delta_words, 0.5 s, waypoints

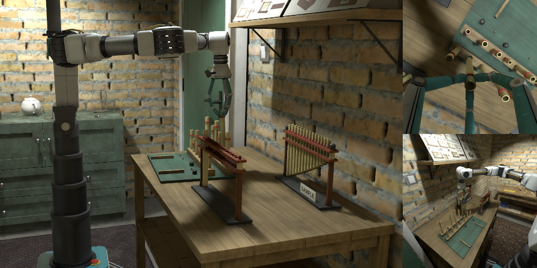R 88 281 1787, 5 100 1, -32 0 95, 14, tips 0 -12 199, 11 7 200, -13 7 199. Base. Camera 1333, 0 20 98, 100 -1 0

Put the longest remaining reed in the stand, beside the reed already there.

R left 18 up 119 near 14 tipaway 1 tipright 4 close 13t500512496i484490493m517492494 B500500500
